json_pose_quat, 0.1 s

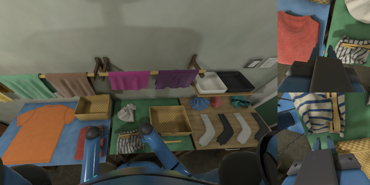R 326 -59 853, 4 0 -100, 100 2 4, 24. L 360 229 886, 26 0 -97, -1 -100 0, 30. Base. Head -3 52. Camera 105 -4 1684, 62 -3 -78, -5 -100 0
{"right": {"position": [0.326, -0.059, 0.853], "rotation": [0.014, 0.700, 0.714, 0.012], "gripper": 0.024}, "left": {"position": [0.360, 0.229, 0.886], "rotation": [0.001, -0.991, 0.004, -0.132], "gripper": 0.030}, "base": [0.000, 0.000, 0.000], "head": [-0.053, 0.900]}

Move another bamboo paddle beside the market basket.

{"right": {"position": [0.344, -0.021, 0.854], "rotation": [0.011, 0.699, 0.715, 0.011]}}
